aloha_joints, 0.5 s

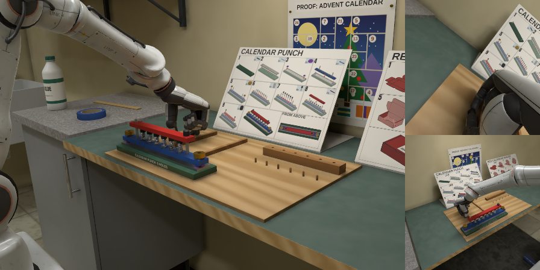R joints -17 16 103 -33 30 29, 693 175 867, 3 0 -100, 100 0 3, 1, tips 25 49 154, 26 81 156, 9 62 95, -14 58 85, -30 57 77. Torso joints 363. Base. Camera -57 -750 1229, 63 72 -28, 74 -67 -5
[-0.303, 0.273, 1.790, -0.577, 0.531, 0.508, 0.00, 0.025, 0.049, 0.154, 0.026, 0.081, 0.156, 0.009, 0.062, 0.095, -0.014, 0.058, 0.085, -0.030, 0.057, 0.077, 0.363, 0.000, 0.000, 0.000]

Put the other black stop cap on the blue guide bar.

[-0.343, 0.104, 1.839, -0.572, 0.676, 0.438, 0.00, 0.026, 0.057, 0.151, 0.027, 0.074, 0.153, 0.009, 0.064, 0.089, -0.014, 0.060, 0.079, -0.030, 0.059, 0.072, 0.363, 0.000, 0.000, 0.000]
